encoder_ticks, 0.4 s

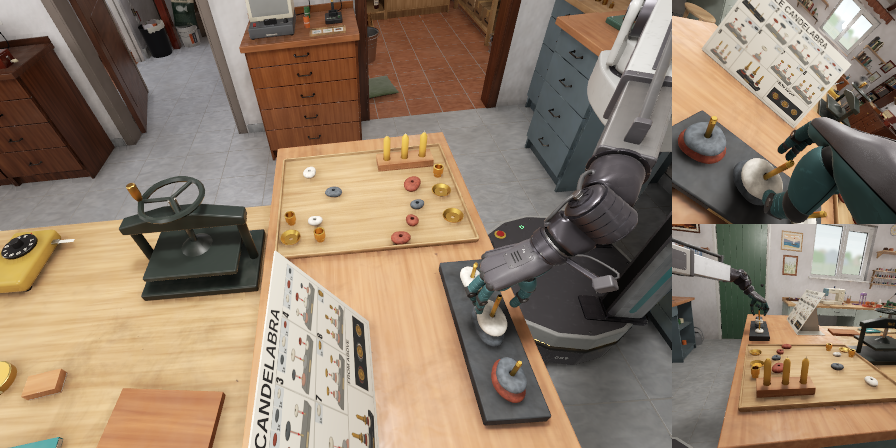R joints -63 83 171 -32 -62 62, 453 614 919, 1 1 -100, 98 19 1, 51, tips 16 13 122, 24 80 123, 7 78 123, -8 29 66, -17 31 57. Torso joints 697. Base. Camera 633 1006 1532, 17 -67 -72, -98 -15 -9
1335,2994,171,1679,1346,2754,51,16,13,122,24,80,123,7,78,123,-8,29,66,-17,31,57,697,0,0,2048

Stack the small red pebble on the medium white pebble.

1344,3070,164,1683,1251,2758,65,15,8,122,24,88,123,7,87,123,-8,31,76,-18,32,67,697,0,0,2048
